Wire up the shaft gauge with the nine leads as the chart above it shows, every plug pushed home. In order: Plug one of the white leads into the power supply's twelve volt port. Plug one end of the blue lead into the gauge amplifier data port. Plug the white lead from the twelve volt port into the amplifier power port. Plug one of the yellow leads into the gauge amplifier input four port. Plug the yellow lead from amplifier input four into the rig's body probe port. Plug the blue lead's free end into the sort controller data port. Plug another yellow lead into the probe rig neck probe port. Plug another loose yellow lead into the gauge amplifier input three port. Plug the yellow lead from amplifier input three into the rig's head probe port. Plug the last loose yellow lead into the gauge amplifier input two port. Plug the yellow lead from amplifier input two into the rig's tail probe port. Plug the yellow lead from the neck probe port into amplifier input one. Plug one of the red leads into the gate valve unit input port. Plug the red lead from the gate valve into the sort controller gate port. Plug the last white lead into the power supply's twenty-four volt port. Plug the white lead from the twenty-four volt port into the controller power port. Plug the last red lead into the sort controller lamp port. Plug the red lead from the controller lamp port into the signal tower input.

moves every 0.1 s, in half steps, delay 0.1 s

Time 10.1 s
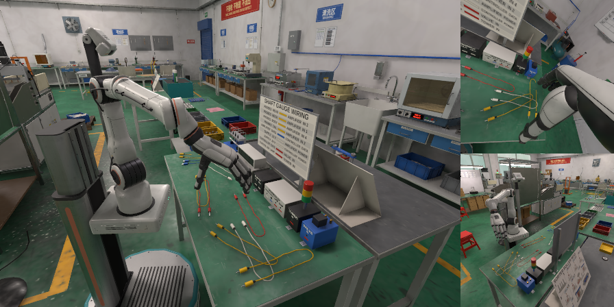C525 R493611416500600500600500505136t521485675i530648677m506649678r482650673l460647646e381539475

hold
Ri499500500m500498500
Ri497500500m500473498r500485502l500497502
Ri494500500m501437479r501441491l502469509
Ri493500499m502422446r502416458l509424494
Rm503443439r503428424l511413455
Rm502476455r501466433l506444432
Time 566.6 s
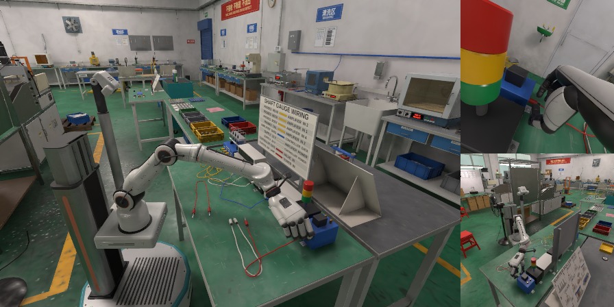C525 R571674421533594488539475411009t524545654i525589656m509561603r486556591l469557582e432604475

R454466510508458503500m500500501r499501502
R451482513508458503500l501499501
R454490514508462503500r500501501
R458494514506466504500
R460496513506468504500
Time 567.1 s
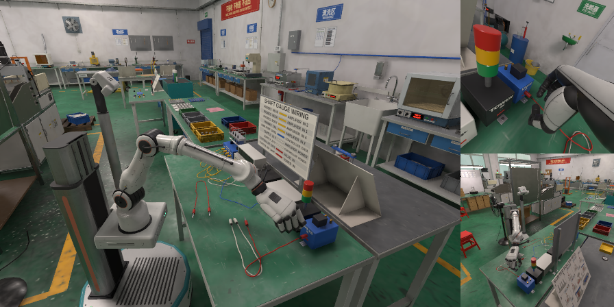C525 R558667426530595506571482432009t524545654i525589656m509562605r486557593l470555585e414592473

R458498514506468504500
R458498514507466505500
R459498516505466506500
R455498518505462506500
R448498522505458506500
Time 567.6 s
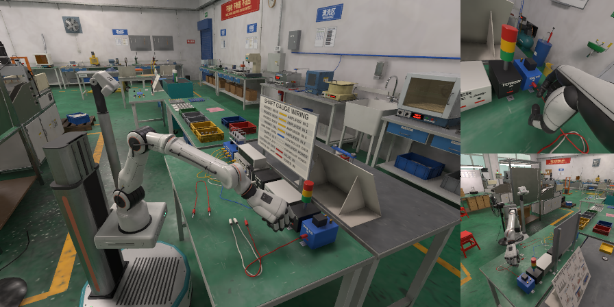C525 R547667431522596518589488456009t524545654i525589656m509562605r486557593l470555585e408590471

R444496522506454508500
R443496524506452508500
R443498524506450508500
R444502526505452511500
R449504523505456511500
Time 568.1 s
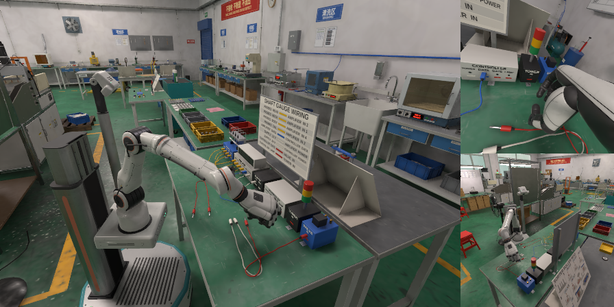C525 R531667438506596527600494498009t524545654i525589656m509562605r486557593l470555585e406590467

R458508519504462509500
R469512513504470507500
R479516508503480505500
R489514505502488504500
hold
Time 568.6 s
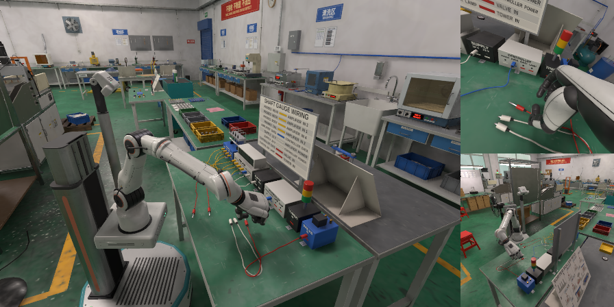C525 R522670442493596528597499524009t524545654i525589656m509562605r486557593l470555585e409592465

R498500501501498502500
hold
hold
R496504506
R493512513
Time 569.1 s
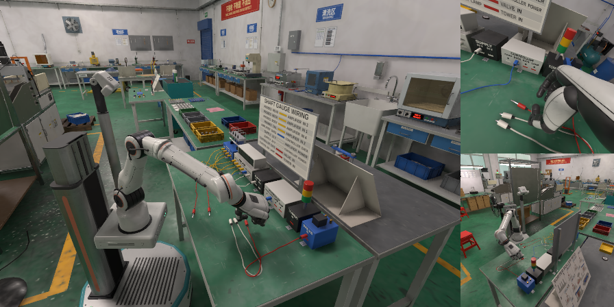C525 R522670442492596528597500526009t524545654i525589656m509562605r486557593l470555585e410592464

R490522521
R488530526500498500500
R489538528
R489544523
R493540517
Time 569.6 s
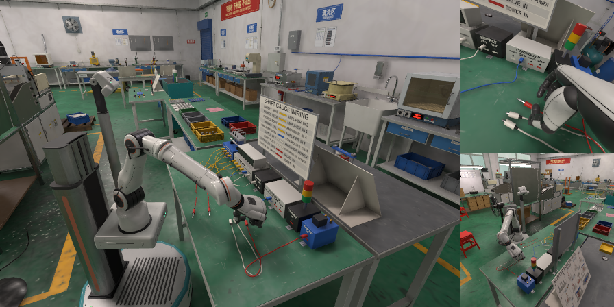C525 R520678447492596528596501527009t524545654i525589656m509562605r486557593l470555585e408591466

R496532509
R497524504
R497518499
R497512499
R498508501
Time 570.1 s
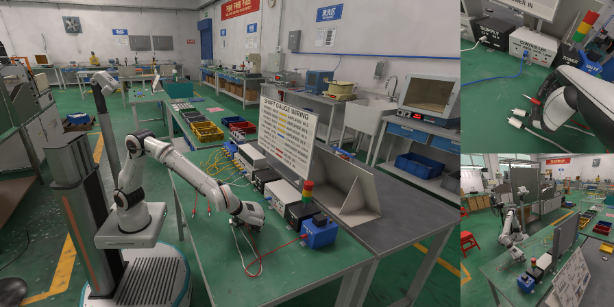C525 R519687449491595529596501527009t524545654i525589656m509562605r486557593l470555585e410591466

hold
R498502501
Rt500502501i500497501
Rt500504501i500496501
Ri500496500
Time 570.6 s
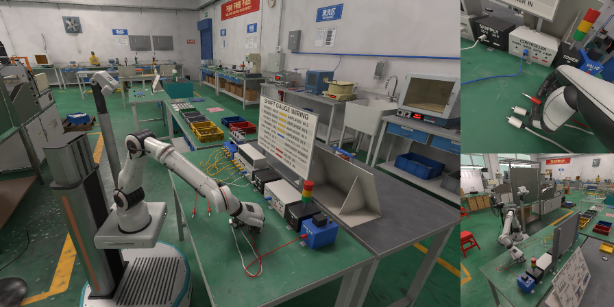C525 R519687449492595529596500527007t525546654i525587656m509562605r486557593l470555585e410592466

Rt499503500i500495500
Rt499503500i500495500
hold
Rt500499500i500500501
Rt500503498i501495498m500500499r499500499l500501499
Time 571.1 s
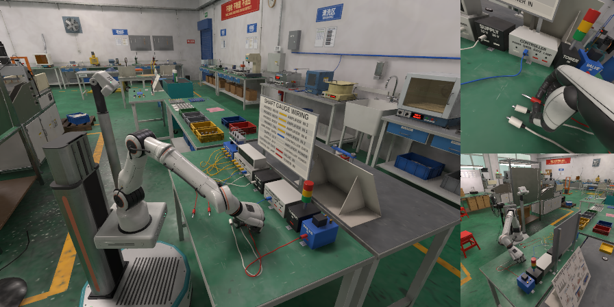C525 R519687449492595529596500526000t524550654i526582657m509562605r486557593l470555585e410591466

Rt501508496i502491495m500500496r500500496l501500496
Rt501512495i502487494m500499495l501501496
Rm500500495r500500496l501501496
Rt501511496m500500495r500500496l501501496
Rt501512496m500500495r499500496
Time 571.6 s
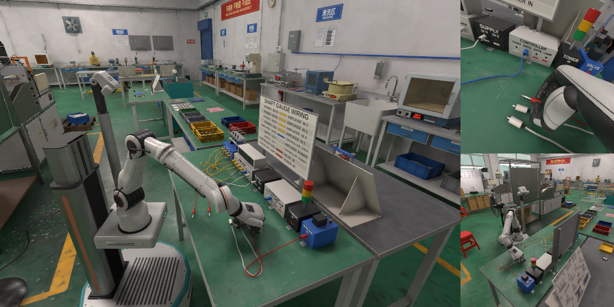C525 R519687449492595529596500527000t524551653i526579656m509561599r486557589l470556580e410592466

Rm500500496r500501496l500501497
Ri502489494m500500496r500501496l500501497
Rm500500496r500501496l500501497
hold
R498496501i502488494m500501497r499501497l500501497
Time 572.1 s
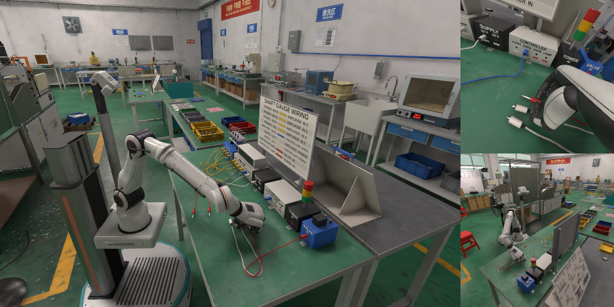C525 R519687449492595529596500526000t524551654i526579656m510561592r486558583l470558575e410592466

R498476501
R499454503498506501500t502510496i502490495m500502498r499502498l500501498
R501444506498522505500i502491496m500502498l500501499
R505444511498536510500t501508497i501492497r500502499
R509448513497544513500t501509496i501491495r500502499
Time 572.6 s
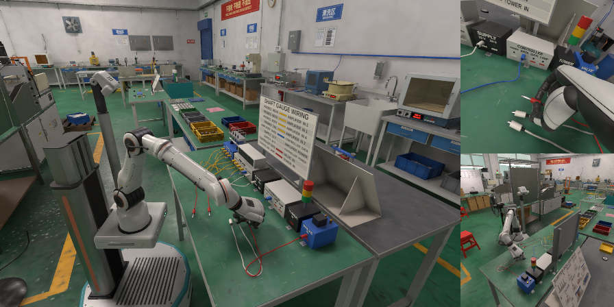C525 R520678450492595529599504516000t524552654i526579656m510564589r486559580l469559572e404588470

R511452517497546513500t501510495i502490494
R509456518497546513500t502512495i503489494
R512458519499546512500t502513494
R513462522501544511500i502488494
R518468527502544513500
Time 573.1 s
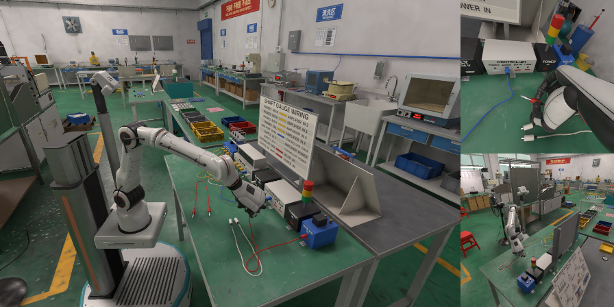C525 R523666455494595532595516473000t525552654i528579657m510564589r486561579l469560572e399585477

R521480532502544513500
R524496535504546512500
R521514532505546511500
R519526529505544511500
R517534525507544510500
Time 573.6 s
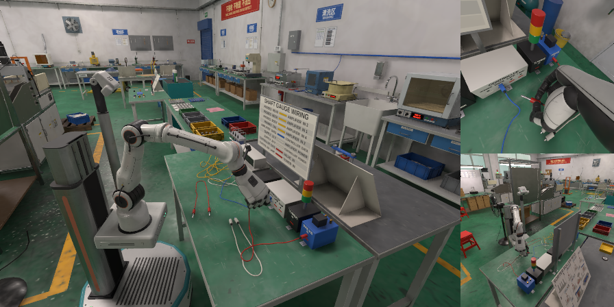C525 R529664462498593537575526440000t524552654i527578657m510564589r486561579l469560572e401586480

R514538520509544509500
R513538518509544509500
R518534518508544507500
R521528516510538506500
R522522513509528504500
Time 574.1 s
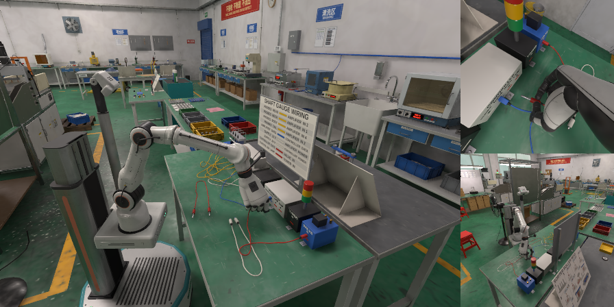C525 R535675469509589544538538416000t524552654i527578657m510564589r486561579l469560572e411590481

R521516510504516503500
R518512509
R512506505
R503502501t502508496i501492495
Rt501505498i500495497
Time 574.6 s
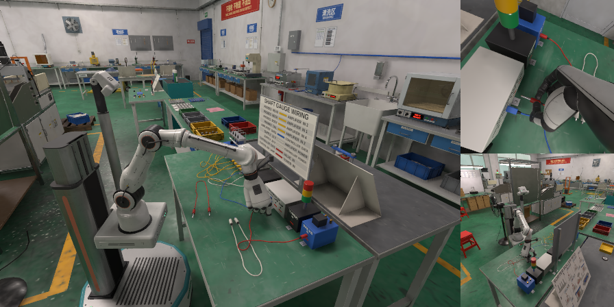C525 R540679471511588545529541413000t524552654i527578657m510564589r486561579l469560572e416592482

hold
hold
R500498500499502498500
R508494503495500498500
R516492505489498496500
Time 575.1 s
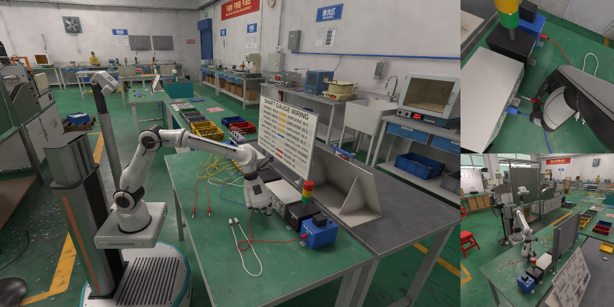C525 R540679471512589545529540413000t524551655i526579657m510564589r486561579l469560572e416592482

R519494506
R513496504
R509498504
R506498504
R506498504
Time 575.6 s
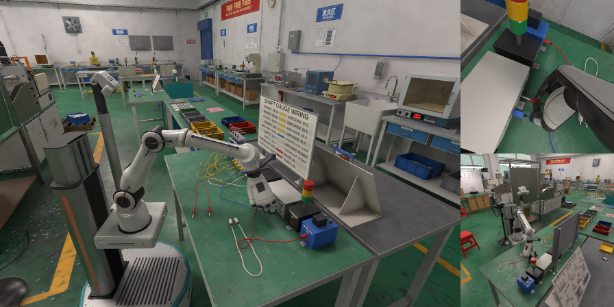C525 R545678473513590541530536412000t524551655i526579657m510564589r486561579l469560572e419594483

R505498502
hold
hold
hold
hold
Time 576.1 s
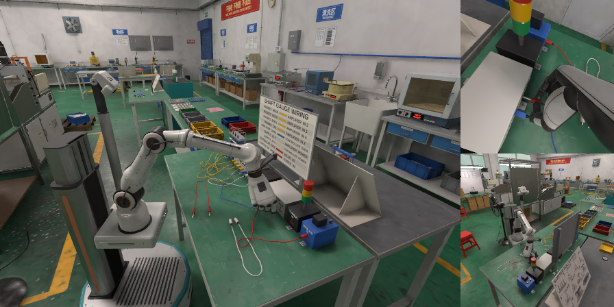C525 R546678473513590541530536412000t524551655i526579657m510564589r486561579l469560572e420594483

hold
hold
R499498498
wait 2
R497498499
Rt501507497i501494497
R500498500499496498500i501493496
R504498503498494496500
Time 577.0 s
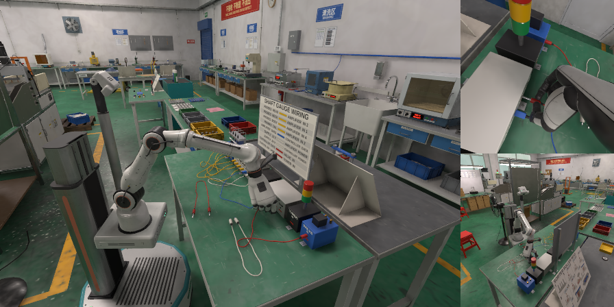C525 R546678473513590541531536412000t524551654i526579657m510564589r486561579l469560572e420594483

R505498502498492496500t502508496i502492496
R506498504498492496500t502510495i502490495
R506498504t501508497i501493497
R507498505501498497500i501493496
R510498506t502509496i502491495
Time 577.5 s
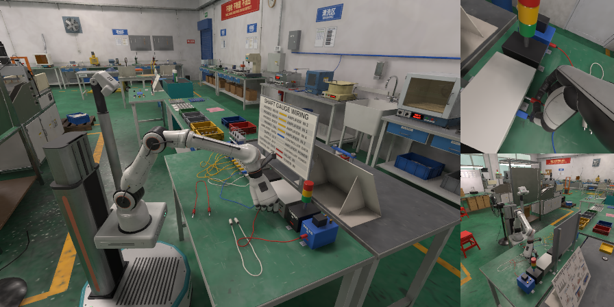C525 R548678473513590541537534413000t524552654i526579657m510564589r486561579l469560572e420595483

R510498506t502511495i502489494
R508498507t503512494i502488493
R504498504t504514493i503486492
Rt504516492i503485491
R501498502i503484491
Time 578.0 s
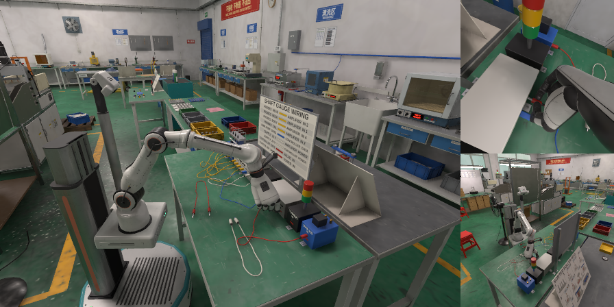C525 R549678474513590541537534413000t524552654i527579657m510564589r486561579l469560572e421595483

R504498503
R504498504
R507498505
R508498507
R511498508
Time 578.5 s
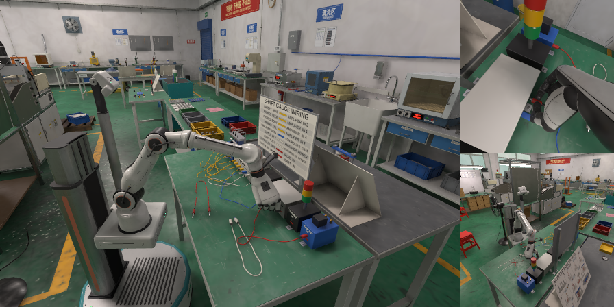C525 R550678475513590541537534413000t523552654i526579657m510564589r486561579l469560572e422596483

R511498508
R512498510
R513498509
R513498507
R511498508
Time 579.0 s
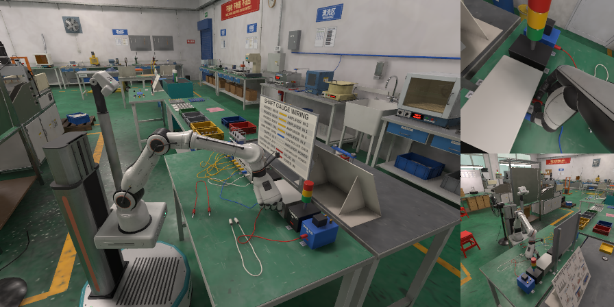C525 R552678475514590541537534413000t522552654i526579657m510564589r486561579l469560572e424597483

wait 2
R505498506
R508498507t506515494i503486492
Rt506514494
R505498506t504513494i503487492
R501498502i502487493
R495498498500500500500t503510496i501490495
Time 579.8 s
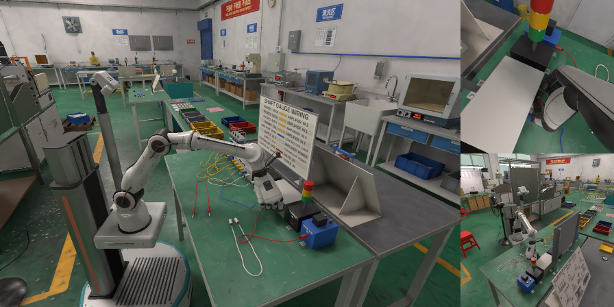C525 R553678476514590541537534413000t522552654i527579657m510564589r486561579l469560572e425597483

Rt501503499i500497499
Rt499500500i501500500
Rt499499500i500501500
Rt500498500i500502500
Rt500497500i500502500
Rt500494500i499507499m500499503r500499502l500499502
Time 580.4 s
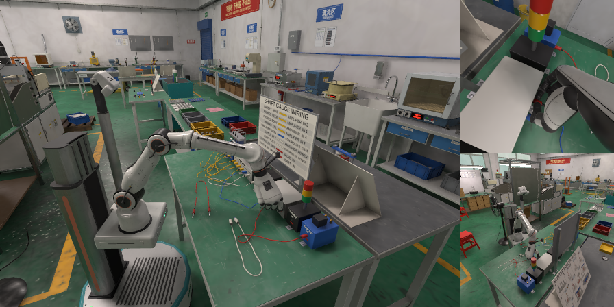C525 R553678476514590541537534413001t522550654i526581657m510564589r486561579l469560572e424597483

R497498499t501492501i498509499m500499508
Rt502495500i499507499m499499508r500497509l501497507
Rt502499500i500502500m499500509r500498506l502496506
R496494497m499500508r500496506l501498507
R489478487498498501500m500499507r500499507l500500504
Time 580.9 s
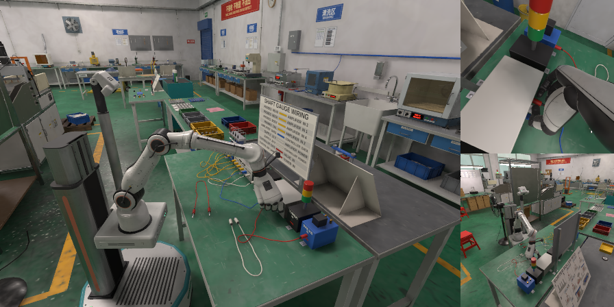C525 R553678476514590541537534413012t524543654i525589656m509563597r486558586l469556578e424597483

R482460478497494499500i499500500m500500503l500501504
R474450471493478499500m500500502
R467452465488462499500m500500502l501500502
R459464458486456498500l501499501
R452478453487454496500i500499500l501499501
